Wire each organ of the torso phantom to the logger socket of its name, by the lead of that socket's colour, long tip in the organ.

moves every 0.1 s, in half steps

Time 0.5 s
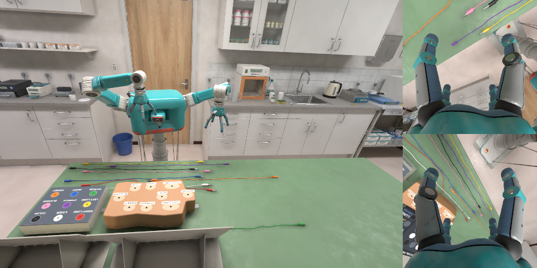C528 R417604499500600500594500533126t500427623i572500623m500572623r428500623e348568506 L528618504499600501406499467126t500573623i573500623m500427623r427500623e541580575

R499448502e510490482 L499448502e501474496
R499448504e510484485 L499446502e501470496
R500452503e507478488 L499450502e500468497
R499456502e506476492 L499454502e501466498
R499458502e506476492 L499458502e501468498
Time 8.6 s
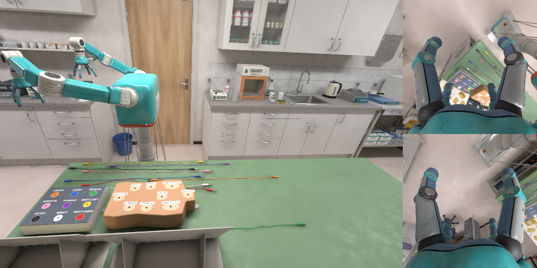C528 R289571595501600500512500401126t500427623i572500623m500572623r428500623e306550658 L274587485501600500490500600115t500564624i564500624m500436624r436500624e335554455

R515492476 L603516458505504494500t500490500i489500500m500511500r511500500e571502431
R501500508 L603532489510506488500t500494500i489500500m500511500r511500500e572512435
R496502517498502499500 L606542498517500483500t500495500i489500500m500511500r511500500
R504498508500504500500 L622546485526488478500t500495500i489500500m500511500r511500500
L630548476534474471500t500494500i489500500m500511500r511500500
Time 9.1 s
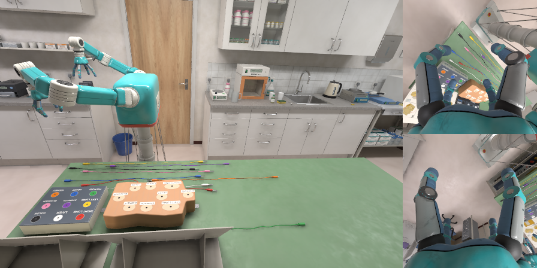C528 R290571594500600500512500401126t500427623i572500623m500572623r428500623e304550656 L306597478515597517484485598089t500554624i548500623m500452624r452500624e358557437

R509494502 L624548479539460465500t500493500i489500500m500511500r511500500
R501498506 L611546483541450461500t500492500i488500500m500511500r512500500
L602546481540444458500t500491500i488500500m500512500r512500500
L598542480539438457500t500491500i488500500m500512500r512500500
L593538482536434454500t500489500i487500500m500513500r513500500
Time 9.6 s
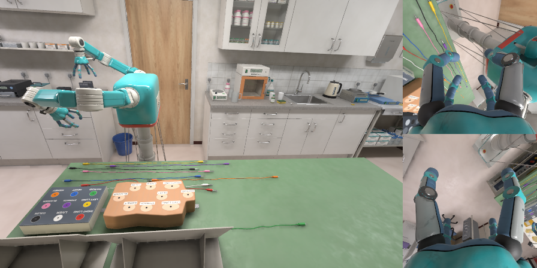C528 R290571594500600500512500401126t500427623i572500623m500572623r428500623e304550656 L335609474527574562431470565059t500541624i532500624m500468624r468500624e389560429

L588534485534432453500t500488500i487500500m500513500r513500500
L581534487533430452500t500487499i494500499m500506499r506500499
L576532488528428451500t500487499i494500499m500506499r506500499
L574530489527428449500t500496500i496500499m500504499r504500499
L573528491525430448500t500491496i482500492m500519492r519500492e561472530
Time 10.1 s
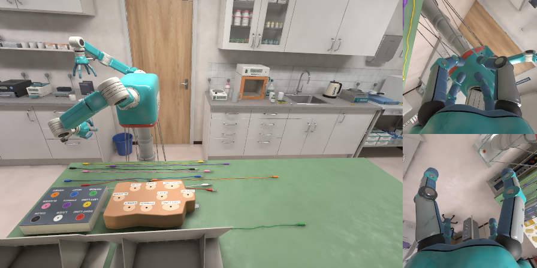C528 R290571594500600500512500401126t500427623i572500623m500572623r428500623e304550656 L356618471501544590400503499032t500525623i520500623m500480623r480500623e412552434

L571526489522430445500t500497500i499500500m500502500r501500500
L569526490519430446500t500497501
L567526491519428446500t500499502
L566524493518428444500t500493497i490500496m500509496r510500496
L566524493518430444500t500482490i473500484m500526484r527500484
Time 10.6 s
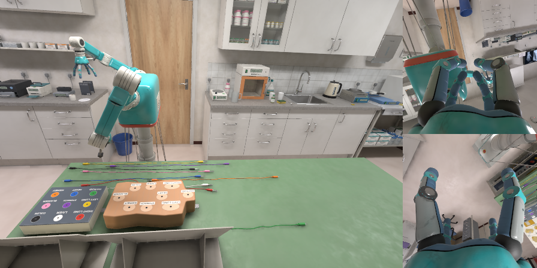C528 R290571594500600500512500401126t500427623i572500623m500572623r428500623e304550656 L374626468460538583437555445017t500517621i513500620m500487620r487500621e424543444

L566524493516430446500t500500501i503500501m500497501r497500501e506460534
L566524493515430445500t500506504e478456526
L568522494513430443500e449456512
L569522492513430443500e435466500
L571522489511428444500e431482492
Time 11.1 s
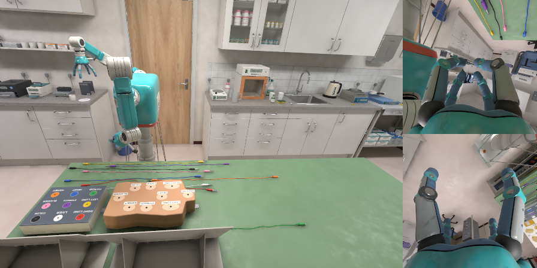C528 R290571595500600500512500401126t500427623i572500623m500572623r428500623e304549656 L392633465437558553517576437025t500519623i519500623m500481623r481500623e416532449

L574524489509428445500e439492488
L577522489509428445500e450502485
L581520490508428447500e456512481
L587520487505428447500e467514483
L591520485505428447500e480516483
